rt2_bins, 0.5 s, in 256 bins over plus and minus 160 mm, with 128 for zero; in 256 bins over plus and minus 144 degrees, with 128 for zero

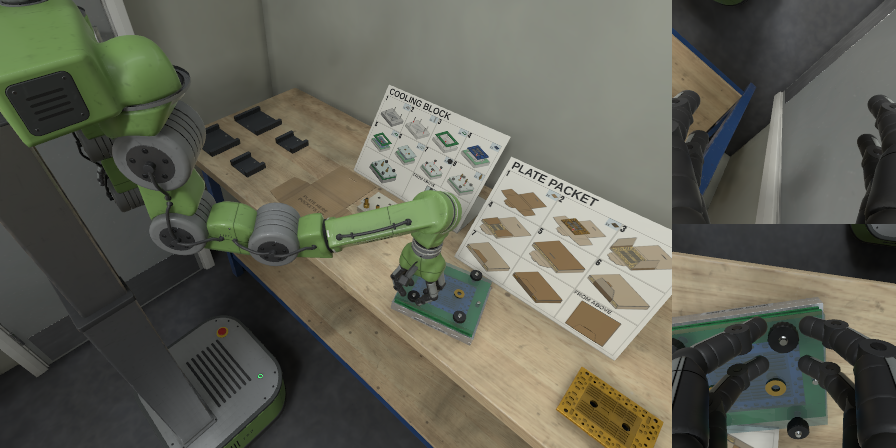R 406 -519 86, 0 0 -100, -15 99 0, 24, tips 19 -20 147, 18 20 147, -18 20 147, -18 -21 147. L 134 488 -9, 0 0 -100, -70 71 0, 126, tips 18 74 147, 18 -74 147, -18 -74 147, -18 74 147. Base. Camera -91 -759 832, 50 50 -71, 71 -70 0

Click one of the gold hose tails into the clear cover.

0 159 190 158 128 128 133 205 128 128 128 128 128 128 128 128 128 128 128 128 128 128 128 128 128 128 0 128 128 128 128 128 128 128 128 128 128 128 128 128 128 128
